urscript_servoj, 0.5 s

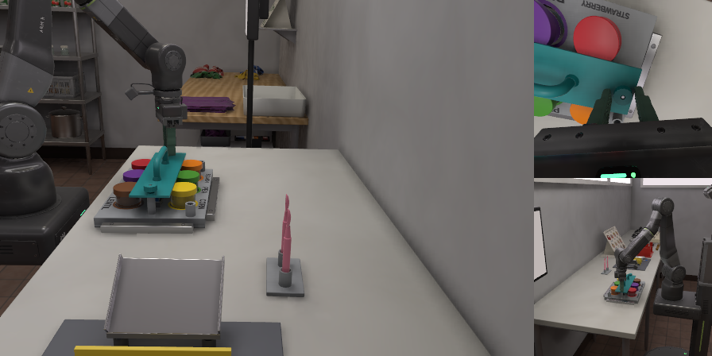R joints -38 22 111 0 47 -162, 371 160 946, 0 0 -100, -34 94 0, 33. Torso joints 453. Base. Camera 558 -970 1268, 6 94 -33, 100 -5 4
servoj([-0.6645, 0.3809, 1.9392, -0.0036, 0.8217, -2.8209])
rq_move(178)
set_torso([0.453])
set_base([0.000, 0.000, 0.0000])

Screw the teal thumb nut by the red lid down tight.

servoj([-0.6628, 0.3816, 1.9382, -0.0034, 0.8235, -2.6212])
rq_move(203)
set_base([0.000, 0.000, 0.0001])
